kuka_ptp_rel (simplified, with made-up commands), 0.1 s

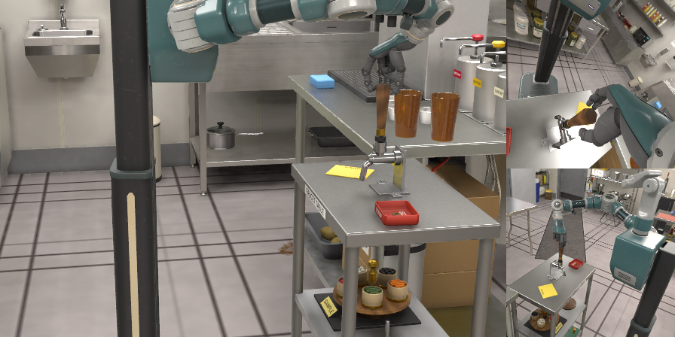R joints 106 23 -111 75 -35 85 80, 508 -15 262, 0 -1 -100, -80 60 0, 47, tips 15 16 124, 24 77 125, 6 79 125, -10 40 61, -22 40 56. Torso joints 780. Base. Camera 115 -1923 652, 4 95 -30, 100 -4 1

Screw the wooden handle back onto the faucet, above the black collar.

PTP_REL {A1 -0.49, A2 -3.22, A3 0.17, A4 -2.57, A5 -2.63, A6 6.09, A7 -9.58}
SET_little({little_x -0.2, little_y -0.3, little_z 1.1})
